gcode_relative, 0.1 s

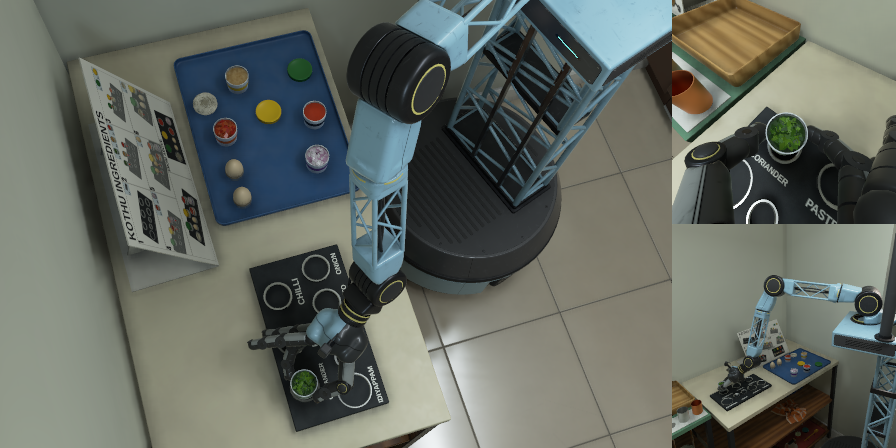R 835 305 81, 71 21 -67, 28 -96 0, 47, tips 0 -33 175, 30 126 155, 0 37 178, -30 126 156. Camera 1029 518 1702, -25 -26 -93, -81 59 6

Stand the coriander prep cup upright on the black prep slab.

G91 G1 X-0.8 Y-0.2 Z-5.0 A-0.5 B0.1 C0.0 S32.2
